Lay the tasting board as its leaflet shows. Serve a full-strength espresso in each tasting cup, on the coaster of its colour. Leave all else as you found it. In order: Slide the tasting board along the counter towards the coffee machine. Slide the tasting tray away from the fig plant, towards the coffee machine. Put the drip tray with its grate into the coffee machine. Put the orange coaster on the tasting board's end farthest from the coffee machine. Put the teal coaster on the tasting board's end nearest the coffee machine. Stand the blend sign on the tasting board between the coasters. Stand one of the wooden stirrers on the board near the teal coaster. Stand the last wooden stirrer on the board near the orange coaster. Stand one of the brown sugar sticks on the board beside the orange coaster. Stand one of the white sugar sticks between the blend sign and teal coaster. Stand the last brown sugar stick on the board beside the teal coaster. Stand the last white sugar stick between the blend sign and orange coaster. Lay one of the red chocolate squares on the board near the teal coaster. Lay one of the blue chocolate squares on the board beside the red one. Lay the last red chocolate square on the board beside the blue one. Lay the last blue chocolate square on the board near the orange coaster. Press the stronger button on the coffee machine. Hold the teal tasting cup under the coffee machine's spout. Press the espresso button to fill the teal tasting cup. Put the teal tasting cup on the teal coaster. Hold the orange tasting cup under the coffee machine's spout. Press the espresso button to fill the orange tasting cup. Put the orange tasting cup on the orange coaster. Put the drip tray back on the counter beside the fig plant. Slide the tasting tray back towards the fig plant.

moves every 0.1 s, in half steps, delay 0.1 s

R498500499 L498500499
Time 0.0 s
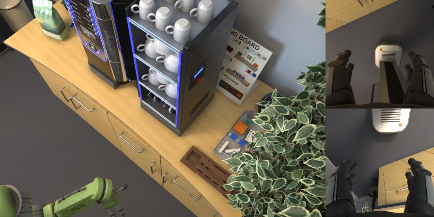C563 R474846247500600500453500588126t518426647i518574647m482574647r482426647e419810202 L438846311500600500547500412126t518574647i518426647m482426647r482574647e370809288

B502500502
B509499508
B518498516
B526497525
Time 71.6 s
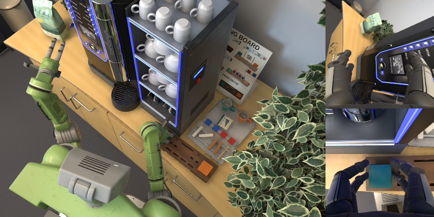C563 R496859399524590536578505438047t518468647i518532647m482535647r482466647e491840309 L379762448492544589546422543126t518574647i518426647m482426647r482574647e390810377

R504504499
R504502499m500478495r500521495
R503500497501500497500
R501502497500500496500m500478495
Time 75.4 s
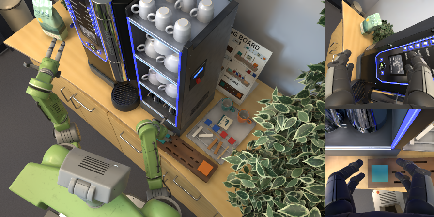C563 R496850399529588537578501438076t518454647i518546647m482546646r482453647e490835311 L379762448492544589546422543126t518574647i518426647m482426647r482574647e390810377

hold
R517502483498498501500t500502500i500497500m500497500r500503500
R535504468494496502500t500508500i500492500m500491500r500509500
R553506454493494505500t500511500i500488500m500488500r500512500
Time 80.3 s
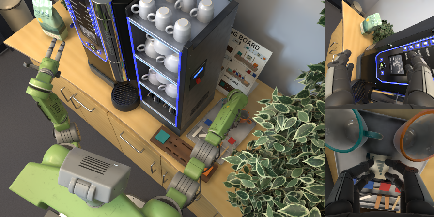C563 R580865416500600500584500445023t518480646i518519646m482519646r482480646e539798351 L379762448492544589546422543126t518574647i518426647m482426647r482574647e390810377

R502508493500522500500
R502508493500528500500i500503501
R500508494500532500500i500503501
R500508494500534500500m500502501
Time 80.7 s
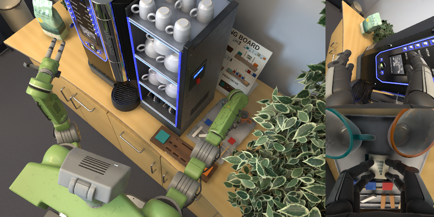C563 R581865416500600500573500431024t518480646i518520646m482520646r482481646e539800350 L379762448492544589546422543126t518574647i518426647m482426647r482574647e390810377

R497508493498536501500r500498501
R498508494499538503500
R498508494501540502500
R500508494500538500500m500501501
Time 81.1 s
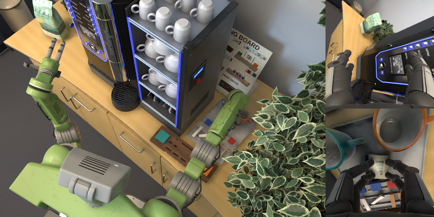C563 R580864415500600500549500413024t518480646i518520647m482521647r482481647e539800350 L379762448492544589546422543126t518574647i518426647m482426647r482574647e390810377

R500508494500538500500
R498508494500538500500m500500501
R498508494500540500500r500497501
R498508494501538502500
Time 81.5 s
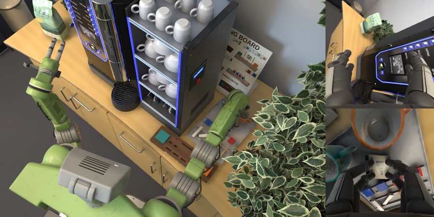C563 R581864415500600500526500403025t518480646i518521647m482521647r482480647e539801350 L379762448492544589546422543126t518574647i518426647m482426647r482574647e390810377

R498508494501538502500
R499508496500538500500m500499500
R499508496500538500500
R499508496500538500500i500501500
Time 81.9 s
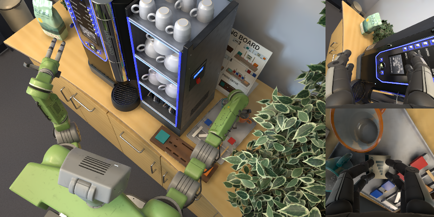C563 R580864415500600500495500400025t518480646i518521647m482521647r482480647e539802350 L379762448492544589546422543126t518574647i518426647m482426647r482574647e390810377

R498508494500536500500
R498508494500534500500m500499500
R500508496500530500500r500499500
R500508496498524501500i500500501
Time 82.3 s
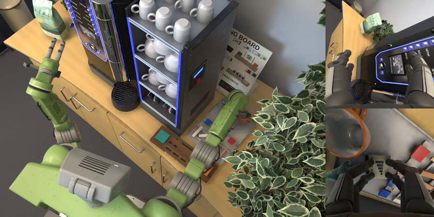C563 R580864415500600500473500404025t518480646i518521647m482521647r482479647e538803350 L379762448492544589546422543126t518574647i518426647m482426647r482574647e390810377

R500508496498520501500m500499500
R498508494500516500500
R498508494500512500500
R498508494500508500500
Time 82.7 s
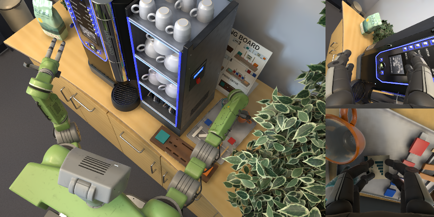C563 R580865415500600500461500408023t518480646i518519647m482520646r482480646e539803350 L379762448492544589546422543126t518574647i518426647m482426647r482574647e390810377

R499506496
R499496496
R499484496i500503501
R500472496i500502500r500500501
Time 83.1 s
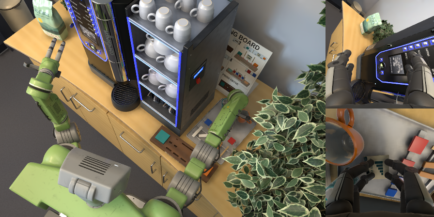C563 R580864415500600500459500409025t518480646i518520647m482520647r482479647e538803350 L379762448492544589546422543126t518574647i518426647m482426647r482574647e390810377

R500466496i500500499r500501500
R498478494
hold
hold
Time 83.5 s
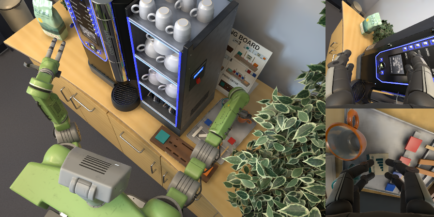C563 R580859415500600500459500409024t518480646i518520646m482520647r482479647e538802350 L379762448492544589546422543126t518574647i518426647m482426647r482574647e390810377

hold
hold
hold
R500498494
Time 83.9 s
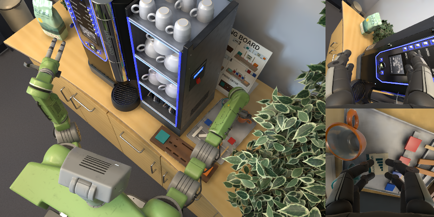C563 R580859415500600500459500409024t518480646i518520646m482520647r482480647e538802350 L379762448492544589546422543126t518574647i518426647m482426647r482574647e390810377

hold
R500498494
hold
hold
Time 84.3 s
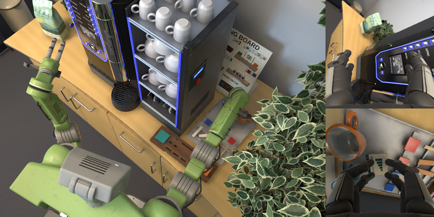C563 R581859415500600500458500409024t518480646i518520646m482520647r482480647e539802350 L379762448492544589546422543126t518574647i518426647m482426647r482574647e390810377

hold
R498510501
R498522505
R497524503
R499518503
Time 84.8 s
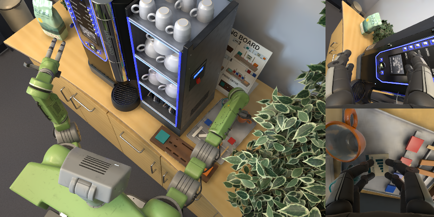C563 R580862416500600500459500409024t518480646i518520646m482520647r482480647e539801351 L379762448492544589546422543126t518574647i518426647m482426647r482574647e390810377

R497514499
R499510496
hold
hold
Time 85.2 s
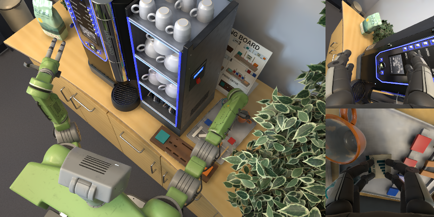C563 R580864417500600500458500409024t518480646i518520646m482519646r482480647e539801351 L379762448492544589546422543126t518574647i518426647m482426647r482574647e390810377

R498506494500504500500m500501500
R498506494500508500500
R497506493498512501500
R497506493498514501500
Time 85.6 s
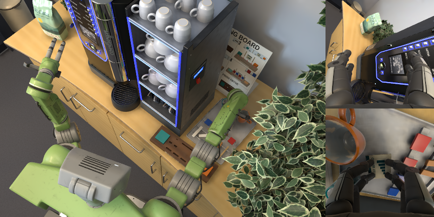C563 R580865417500600501455501411024t518480646i518520646m482520646r482480646e539801351 L379762448492544589546422543126t518574647i518426647m482426647r482574647e390810377

R498506490500518500500i500500501m500501501
R498506490500522500500
R498506490498522501500
R496506491498522501500i500502501
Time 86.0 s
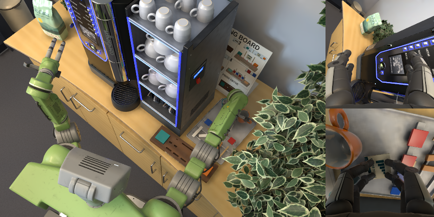C563 R580865416500600500442500419022t518480646i518518646m482520646r482480646e538803351 L379762448492544589546422543126t518574647i518426647m482426647r482574647e390810377

R496506491500520500500
R496506491500516500500
R499506492500514500500i500503501
R499506492498510501500m500502501r500499500
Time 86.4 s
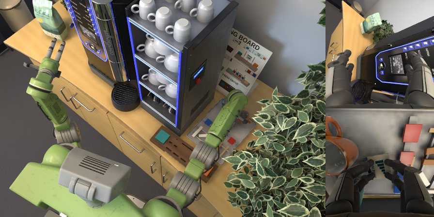C563 R580865415500600500433500426022t518480646i518518646m482519646r482480647e538805350 L379762448492544589546422543126t518574647i518426647m482426647r482574647e390810377

R499506492498506501500i500504501
R498504494
R498496494
R498484494r500499501
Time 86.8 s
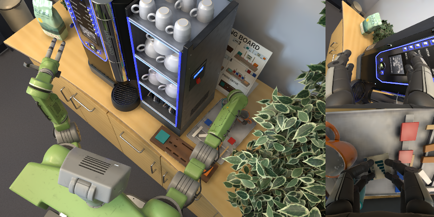C563 R580864415500600500430500429025t518480646i518521647m482520647r482480646e538805350 L379762448492544589546422543126t518574647i518426647m482426647r482574647e390810377

R500472496i500501500
R500466496i500499499m500499499
R499476496r500501499
hold
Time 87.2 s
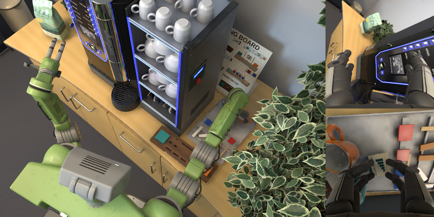C563 R580859415500600500430500429025t518480646i518521647m482520647r482479647e538803350 L379762448492544589546422543126t518574647i518426647m482426647r482574647e390810377

Ri500499500
hold
R500498496t500497500i500503500m500504500r500496500
R500492496500494500500t500491500i500509500m500509500r500491500
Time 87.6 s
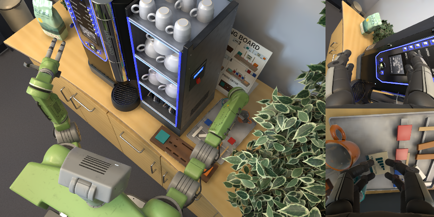C563 R580859415500600500430500429024t518480646i518520646m482520646r482480646e538803350 L379762448492544589546422543126t518574647i518426647m482426647r482574647e390810377

R499484496502486499500t500486500i500514500m500514500r500486500
R499478496502478499500t500484500i500517500m500517500r500483500
R499476496500472500500t500483500i500518500m500518500r500482500
R499470498499468498500t500486500i500515500m500515500r500485500
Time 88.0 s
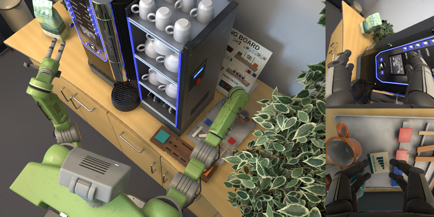C563 R580855415500600500442500419063t518460647i518539647m482539647r482461646e538802350 L379762448492544589546422543126t518574647i518426647m482426647r482574647e390810377

R499468498499464498500
R499464498500462500500
R499464498502462499500
R501464497501464497500
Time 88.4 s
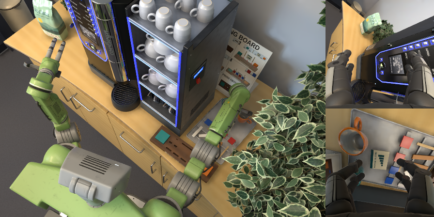C563 R580848416501600501466501406080t518452647i518548647m482548647r482452646e538797350 L379762448492544589546422543126t518574647i518426647m482426647r482574647e390810377

R500468496499464498500
R499466498499462498500
R499468498500462500500
R499474498502464499500
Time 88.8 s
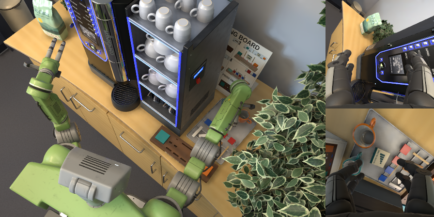C563 R580842416502600501490501400080t518452647i518548647m482548647r482452646e538792351 L379762448491544589546422543126t518574647i518426647m482426647r482574647e390810377

R499482498501464497500
R499494498499464498500
R501504497499464498500
R501516497500462500500
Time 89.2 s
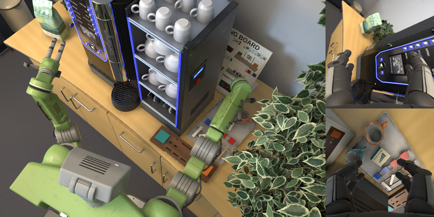C563 R581839416503600502521501402080t518452647i518548647m482548647r482452646e538791350 L379762448492544589546422543126t518574647i518426647m482426647r482574647e390810377

R499526498502462499500
R501530497501464497500
R499530498501464497500
R499530498501462497500
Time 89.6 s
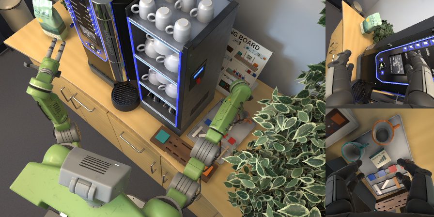C563 R581845417504600503544501410080t518452647i518548647m482548647r482452646e537794350 L379762448492544589546422543126t518574647i518426647m482426647r482574647e390810377

R499532498502462499500
R501534497500464500500
R501532497499464498500
R502528499501466497500
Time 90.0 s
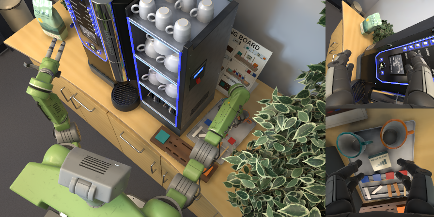C563 R581852417503600504567501426080t518452647i518548647m482548647r482452646e537797349 L379762448492544589546422543126t518574647i518426647m482426647r482574647e390810377

R499524498502470499500
R499518498502476499500
R499514498502484499500
R500508496500492500500
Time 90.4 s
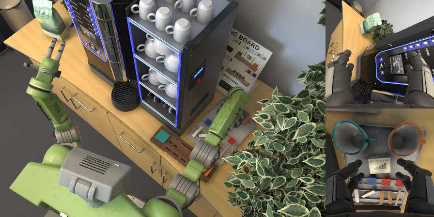C563 R581858417503600505582501443080t518452647i518548647m482548647r482452646e537799349 L379762448492544589546422543126t518574647i518426647m482426647r482574647e390810377

R500502496
hold
R499498496502500499500
R499498496
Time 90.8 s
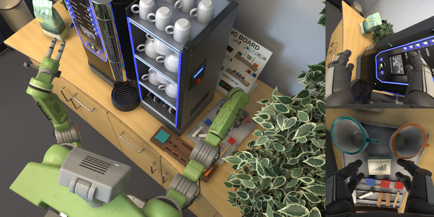C563 R581858417503600505583501444080t518452647i518548647m482548647r482452646e537799349 L379762448492544589546422543126t518574647i518426647m482426647r482574647e390810377

hold
hold
hold
R499514498
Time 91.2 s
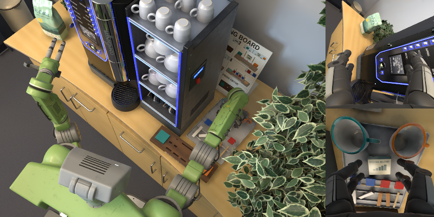C563 R581858417503600506583501444080t518452647i518548647m482548647r482452646e537800349 L379762448492544589546422543126t518574647i518426647m482426647r482574647e390810377

R499528498497500499500
R499534496
R499530496
R499526496
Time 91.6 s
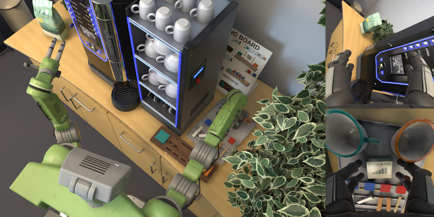C563 R581865417503600504583499444080t518452647i518548647m482548647r482452646e537802349 L379762448492544589546422543126t518574647i518426647m482426647r482574647e390810377

R499518498
R499510496
R499502496
hold
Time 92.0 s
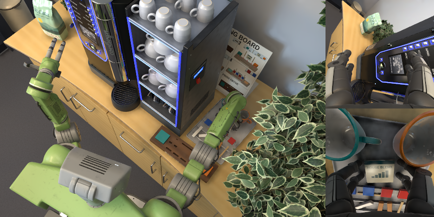C563 R581867418503600504583500444080t518452647i518548647m482548646r482452646e537803349 L379762448492544589546422543126t518574647i518426647m482426647r482574647e390810377

hold
Rt500506500i500494500m500494500r500506500
Rt500511500i500489500m500489500r500511500
Rt500508500i500489500m500489500r500512500
Rt500517497i500475496m500474496r500527496
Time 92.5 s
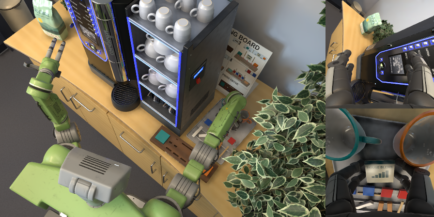C563 R581867418503600504583500444067t518459647i518542647m482542647r482458646e537803349 L379762448492544589546422543126t518574647i518426647m482426647r482574647e390810377

Rt500528493i500461489m500461489r500539489
Rt500529493i500460488m500460488r500540488
R499492496502500499500t500525494i500464490m500464490r500536490
R496478495t500522496i500468492m500468492r500532493
R490470491507500495500t500520496i500471493m500471493r500529494
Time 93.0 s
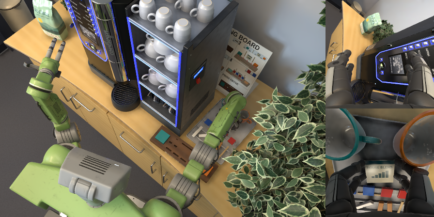C563 R581867417504600505583500444064t518460646i518540646m482540646r482460646e537803349 L379762448492544589546422543126t518574647i518426647m482426647r482574647e390810377

R477476483514500491500t500518497i500473494m500473494r500527495e468566461
R463484471518502487500i500474495m500474495r500525495e453592443
R455484466523502483500t500517497i500475495m500475495e445594433
R450486463527502481500e440590426
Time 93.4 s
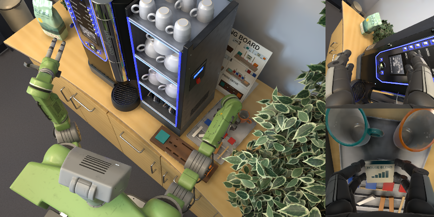C563 R575862414512598516582499443064t518460646i518540646m482540646r482460646e527821337 L379762448491544589546422543126t518574647i518426647m482426647r482574647e390809376

R447486462529504481500m500476495r500524495e440582424
R445486463529504481500
R447486462529502481500
R445486463529502481500
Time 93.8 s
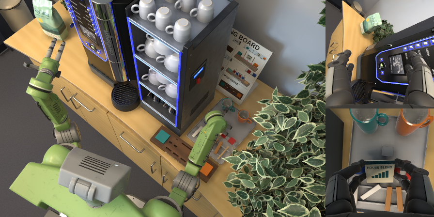C563 R563858406528588539581500441064t518460646i518540646m482540646r482460646e514837320 L379762448491544589546422543126t518574647i518426647m482426647r482574647e390809377

R445488463529504481500
R445490463530504478500
R447492462530502478500
R447494462531502480500
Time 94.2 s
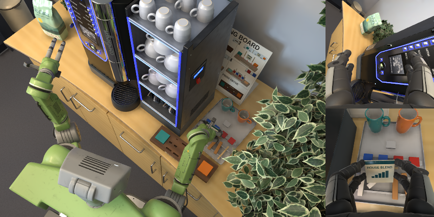C563 R553855400541574554580500439064t518460646i518540646m482540646r482460646e502849301 L379762448491544589546422543126t518574647i518426647m482426647r482574647e390810377

R445494463531502480500
R445496463531502480500
R445498463531504480500
R447498462530504478500
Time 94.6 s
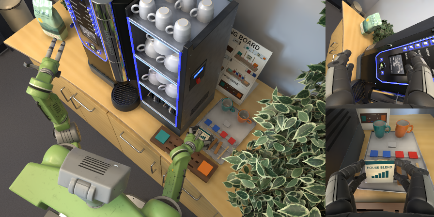C563 R540854391553551568578502438064t518460646i518540646m482540646r482460646e494854280 L379762448491544589546422543126t518574647i518426647m482426647r482574647e390810377

R448498464530502478500
R451498467529500481500
R457498471526500484500
R463502475522502485500
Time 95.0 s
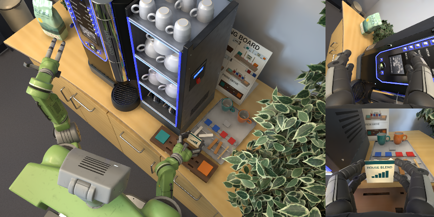C563 R530853385559528575578504437064t518460646i518540646m482540646r482460646e495855263 L379762448492544589546422543126t518574647i518426647m482426647r482574647e390810377

R472508483515502490500
R483508489511500494500
hold
hold
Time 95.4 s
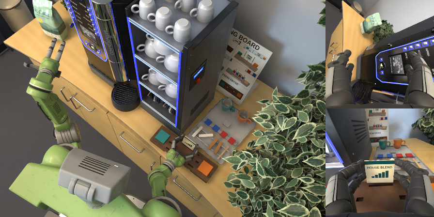C563 R526854382561519577578505437064t518460646i518540646m482540646r482460646e498855259 L379762448492544589546422543126t518574647i518426647m482426647r482574647e390810377

hold
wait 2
R502500499
hold
hold
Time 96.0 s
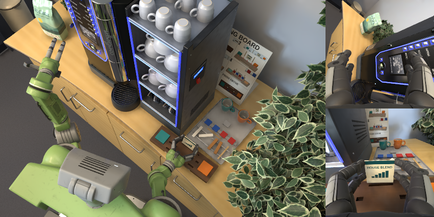C563 R527854382561519577578505437064t518460646i518540646m482540646r482460646e497855259 L379762448492544589546422543126t518574647i518426647m482426647r482574647e390810377

hold
R499508498499500498500
R497516499
R499516498
R501512497
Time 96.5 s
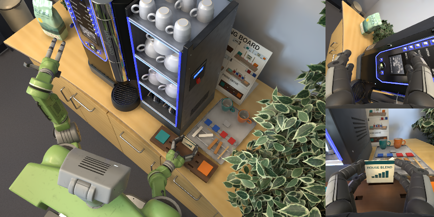C563 R526856383561519577578504437064t518460646i518540646m482540646r482460646e498856259 L379762448492544589546422543126t518574647i518426647m482426647r482574647e390810377

R506508498
R507504497502500499500
R502502495506500493500
R497504493512500487500
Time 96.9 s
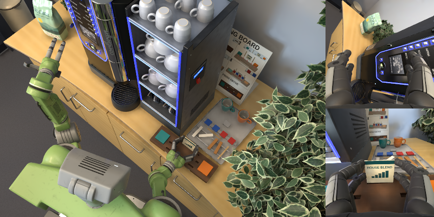C563 R527858383561518577578504437064t518460646i518540646m482540646r482460646e497856258 L379762448492544589546422543126t518574647i518426647m482426647r482574647e390810377

R495506493513500484500
R495506493513500482500
R495506493513502482500
R495506493511500485500
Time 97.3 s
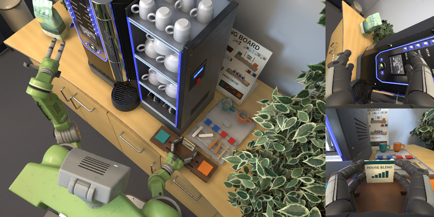C563 R526858382563503578578501437064t518460646i518540646m482540646r482460646e499857257 L379762448492544589546422543126t518574647i518426647m482426647r482574647e390810377

R496506495509500490500
R497504497506500493500
hold
hold
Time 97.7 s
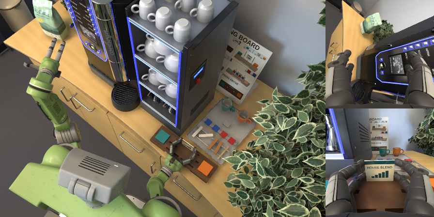C563 R525859381563494578578499437064t518460646i518540646m482540646r482460646e499857257 L379762448492544589546422543126t518574647i518426647m482426647r482574647e390810377

Rt500512498i500481497m500482497r500518497
Rt500504500i500494500m500494500r500506500
Rt500499500i500501500m500501500r500499500
Rt500499500i500501500m500501500r500499500
Rt500499500i500501500m500501500r500499500
Rt500498500i500502500m500502500r500498500
Rt500494500i500505500m500505500r500495500
